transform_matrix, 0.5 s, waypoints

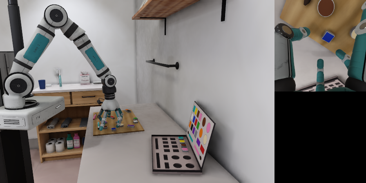R 430 230 59, 2 -1 -100, 100 6 2, 78, tips 0 -47 146, 110 -35 132, 28 38 147, -27 38 147, -111 -36 131. Base. Camera 717 -851 474, -12 97 -20, 99 12 -2
matrix: -0.062 0.998 0.023 0.430 0.998 0.062 -0.005 0.230 -0.007 0.023 -1.000 0.059; gripper: 0.078; thumb: 0.000 -0.047 0.146; index: 0.110 -0.035 0.132; middle: 0.028 0.038 0.147; ring: -0.027 0.038 0.147; little: -0.111 -0.036 0.131
base: 0.000 0.000 0.000

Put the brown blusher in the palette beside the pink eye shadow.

matrix: -0.062 0.998 -0.001 0.337 0.998 0.062 0.000 0.277 0.000 -0.001 -1.000 0.056; index: 0.114 -0.037 0.128; middle: 0.028 0.038 0.146; little: -0.114 -0.037 0.128
